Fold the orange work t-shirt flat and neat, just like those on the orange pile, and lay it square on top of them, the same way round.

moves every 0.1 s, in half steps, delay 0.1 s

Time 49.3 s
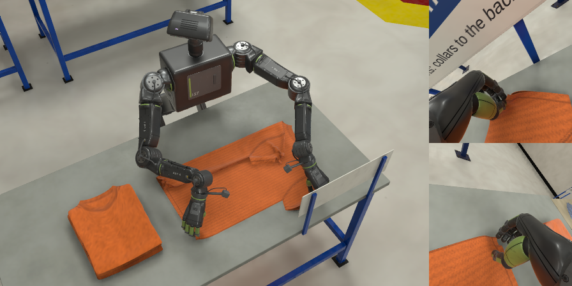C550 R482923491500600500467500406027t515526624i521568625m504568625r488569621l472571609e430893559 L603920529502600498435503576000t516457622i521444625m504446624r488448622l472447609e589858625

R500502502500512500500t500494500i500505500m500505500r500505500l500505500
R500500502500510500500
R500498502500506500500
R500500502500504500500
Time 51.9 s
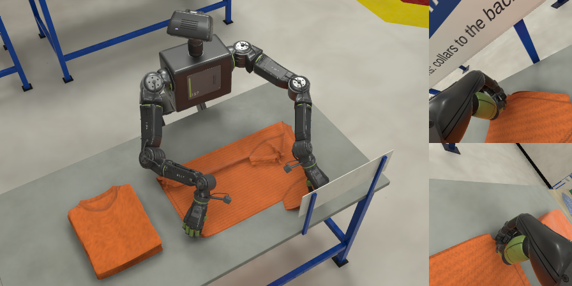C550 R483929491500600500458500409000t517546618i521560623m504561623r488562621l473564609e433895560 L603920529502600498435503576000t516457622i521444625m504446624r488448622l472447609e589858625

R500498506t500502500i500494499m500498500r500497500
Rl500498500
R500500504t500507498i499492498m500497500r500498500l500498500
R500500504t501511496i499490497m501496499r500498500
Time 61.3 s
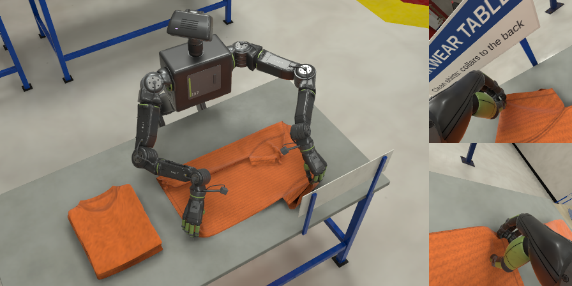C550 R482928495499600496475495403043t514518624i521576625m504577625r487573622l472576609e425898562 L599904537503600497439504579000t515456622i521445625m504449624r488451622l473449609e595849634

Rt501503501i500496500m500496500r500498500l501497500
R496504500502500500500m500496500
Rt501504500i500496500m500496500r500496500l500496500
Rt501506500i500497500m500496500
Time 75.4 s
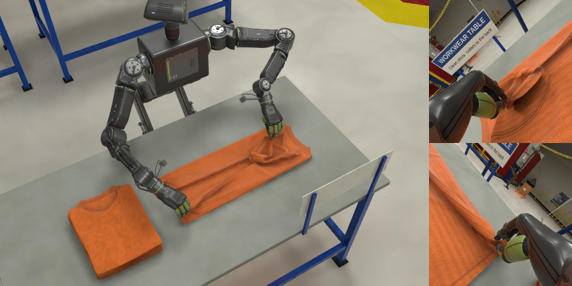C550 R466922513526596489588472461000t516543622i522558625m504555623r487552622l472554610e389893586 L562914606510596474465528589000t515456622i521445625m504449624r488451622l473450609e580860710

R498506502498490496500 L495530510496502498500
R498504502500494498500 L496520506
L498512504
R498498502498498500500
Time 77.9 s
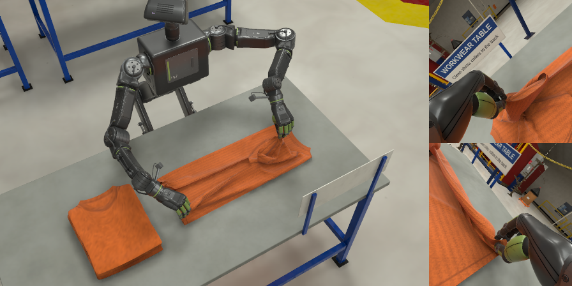C550 R467919510529595489590469468000t516543622i522558625m504555623r487552622l472554610e393891584 L571894590508598481464521591000t515456622i521445625m504449624r488451622l473450609e579848695

R502490496 L516482471504498502500
L509488481
R500496500 L505492492500500500500
L500498500r500498500l500498500
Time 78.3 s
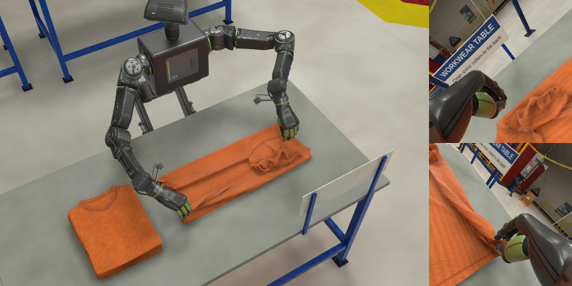C550 R468917508529595490590469468000t516544622i522558625m504555623r487552622l472554610e395890583 L574890582507598484463517591000t515455622i521446625m504449624r488451622l473450609e578846688

L497502508
R498498502 L493508517498500498500l500498500
R496500504 L492512523496500498500t501497499i500505499m501500500
R496502506 L486518527t501503501i500501500m500499500e506504522
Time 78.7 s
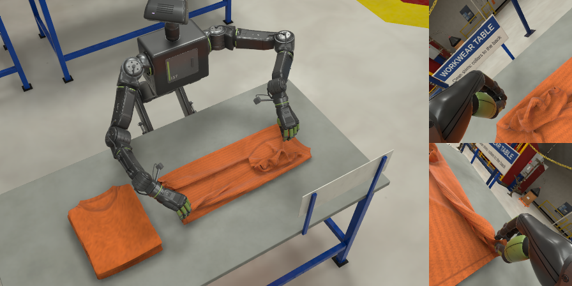C550 R468918508529595490590469468000t516544622i522558625m504555623r487552622l472554610e394890583 L574891584507598483463519591000t515455622i521446625m504449624r488450622l473448609e578847691

R496502506 L482524533496502498500t500504501
R496504504 L482530535494502498500
R494506504 L484538535494500498500t500501500
R496506506 L484540533494502498500t501494499i500504499m500501500
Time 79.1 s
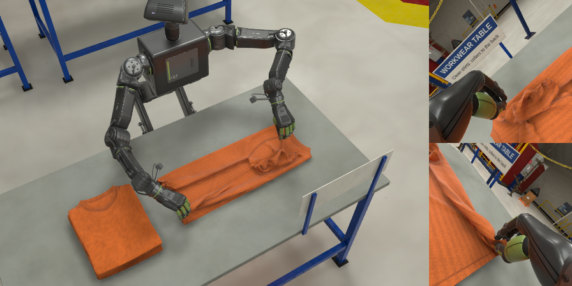C550 R467919509529595489590469468000t516544622i522558625m504555623r487552622l472554610e394891584 L570897591508597479464522591000t514459623i521447625m504448624r488450622l473447609e580850698

R496506506 L484542531496502498500t502489496i499506497m500502499
R496508504 L486546527496502498500
R496510504 L488550525494502498500t501499500i500502499m501500500
R496510504 L488552523494502498500t501502501i500501500
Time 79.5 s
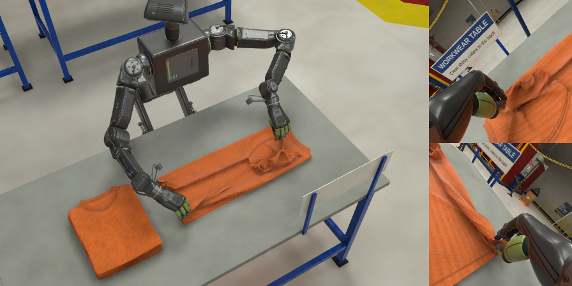C550 R466921510529595489590469468000t516544622i522558625m504555623r487552622l472554610e393892584 L567908597509596475466527590000t514455622i520447624m504448624r488449622l473447609e580856703

R496508504 L489550519496500498500
R498506504 L493544513496500498500i500502500
R498506502 L495534508m499500500
L496522506498500500500
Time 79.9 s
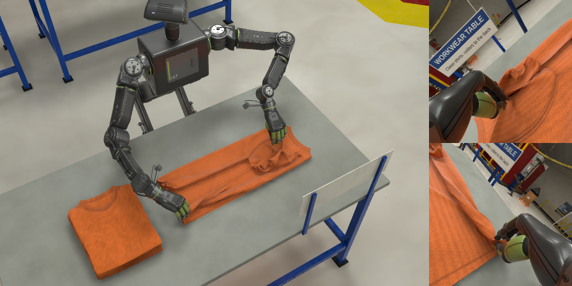C550 R466923510529595489590469468000t516544622i522558625m504555623r487552622l472554610e392893585 L565917600511595472467530589000t515458623i521447625m505448625r488449622l473447609e580861705

R498500502 L498512504
L500504502
R498498502 L500500502t501499500
hold
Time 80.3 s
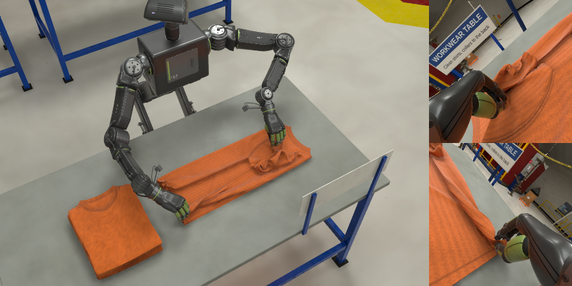C550 R466924510529595489590469468000t516543622i522558625m504555623r487552622l472554610e392893585 L565921600510595471467531589000t515458623i521447625m504448625r488449622l473447609e580863705

Lt501497499i500503499m500501500
Lt501494498i500504499
L498494502t501497499i500502499m501500500r500498500l500498500
L498488502500498500500t501504501i500497500m500495501r500494500l500494500
L498482500502492502500t500508501i500494500m500493500r500492500l500494500
L498476498504488502500t500509501i500493500m500493500r500492500l500493500
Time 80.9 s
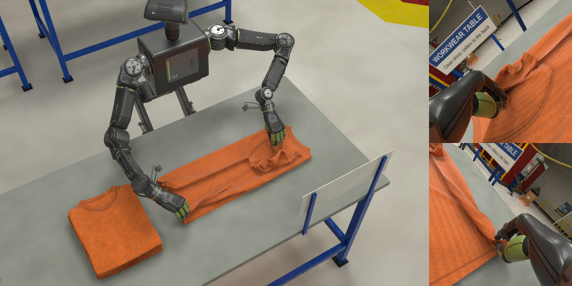C550 R466924510529595489590469468000t516543622i522558625m504555623r487552622l472554610e392893585 L565920601511595471466530589000t515458623i521447625m504447625r488447622l473445609e580863705

L498468496506486504500t500507500i500494500m500494500r500494500l500494500
L497464492506484506500t500506500i500494500m500495500r500494500l500493500e500476474
L499462484506480506500m500496500
L500462476509476507500t500505500i500495500m500495500r500495500l500495500
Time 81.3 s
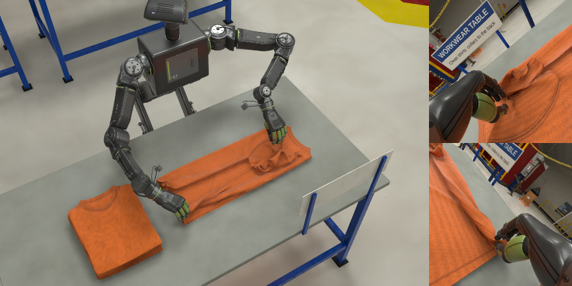C550 R466924510529595489590469468000t516543622i522558625m504555623r487552622l472554610e392893585 L565914600510597476456526586014t515467624i521439625m504439625r488438622l473436609e580859701

L502466470511474507500
L504470466511472507500t500505500i500496500m500495500r500496500l500496500
L503476462509472507500l500497500
L503482460509474507500t500505500i500496500m500496500r500496500l500495500
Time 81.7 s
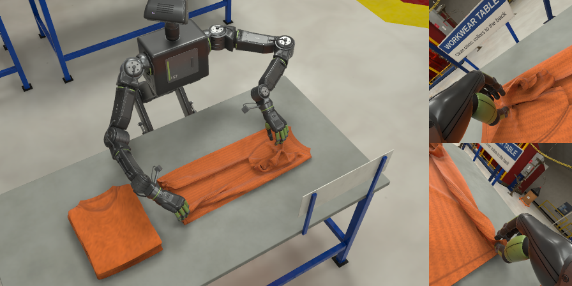C550 R466924510529595489590469468000t516543622i522558625m504555623r487552622l472554610e392893585 L565907593508599485438517577024t515473624i521433625m504433625r488433622l473431609e578855689

L505490458511474507500
L505496458511474507500t500505500i500495500m500496500r500495500l500496500
L505502460509474507500
L505506462508474505500t500505500i500495500m500495500r500496500l500496500
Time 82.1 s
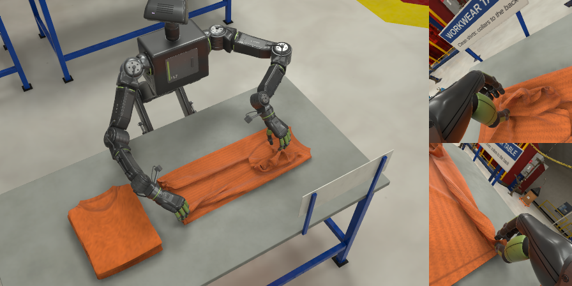C550 R466924510529595489590469468000t516543622i522558625m504555623r487552622l472554610e392893585 L566905584504600494423507564034t515478624i521429625m504429625r488428622l472426609e573853675

L504514470506480506500
L502520474504486504500m500498500
L503524482502492502500
L503522488
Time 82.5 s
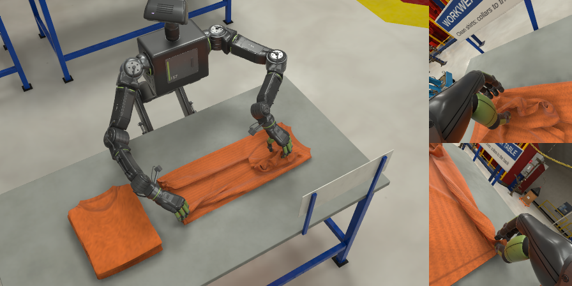C550 R466924510529595490590469468000t516543622i522558625m504555623r487552622l472554610e392893585 L567909576500600500414500551043t514482624i522424625m504424625r488424622l472422609e567855664

L504520494
L500518498
L500512502
L500506502
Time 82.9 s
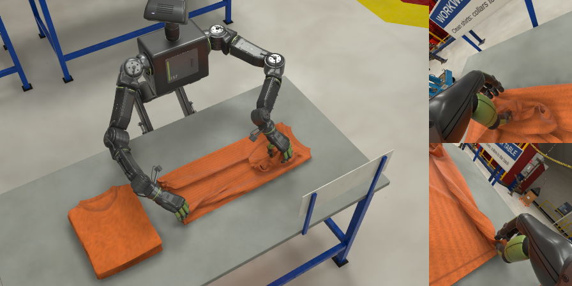C550 R466924510529595490590469468000t516543622i522558625m504555623r487552622l472554610e392893585 L568914574500600500413500550043t514482624i522424625m504424625r488424622l472422609e565857661

L500502502
hold
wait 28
L498500504
L496504504
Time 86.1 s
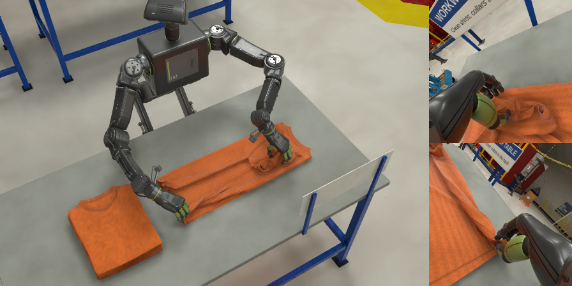C550 R466924510529595490590469468000t516543622i522558625m504555623r487552622l472554610e392893585 L568915574500600500413500550043t514482624i522424625m504424625r488424622l472422609e565858661

L496512504
L494516504
L494520504
L496520504
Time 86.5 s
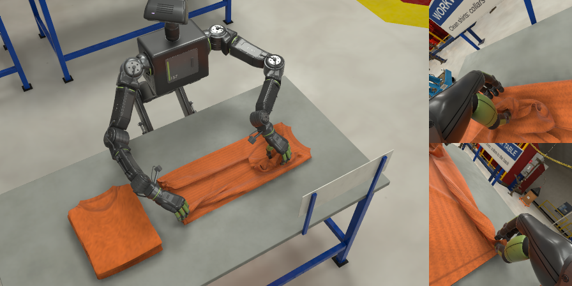C550 R466924510529595490590469468000t516543622i522558625m504555623r487552622l472554610e392893585 L566918574500600500413500550043t514482624i522424625m504424625r488424622l472422609e565860661

L498516504
L500510502
L500504502
hold
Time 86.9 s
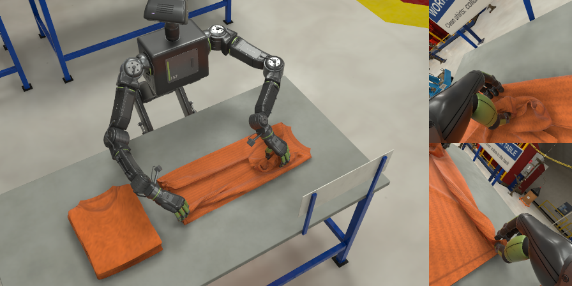C550 R466924510529595490590469468000t516543622i522558625m504555623r487552622l472554610e392893585 L566921574500600500413500550043t514482624i522424625m504424625r488424622l472422609e565861661

Lr500503500l500503500
Lt501493500i499503500m500502500r500505500l500505500
Lt501497500r500501500l500501500
Lt501490499i500505500m500503500r500503500l500503500
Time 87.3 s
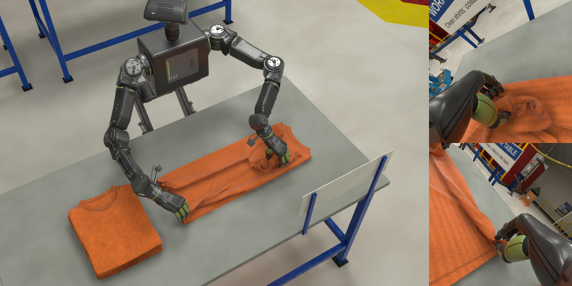C550 R466924510529595490590469468000t516543622i522558625m504555623r487552622l472554610e392893585 L566922574500600500413500550037t515478624i521426625m504426625r488428622l472426609e565861661

Lt500499500i500503500m500503500r500501500l500501500
Lt500494500i500503500m500502500r500504500l500504500
Lt499500501i500503500m500504500r500502500l500502500
Lt500495499i500503500m500502500r500504500l500504500
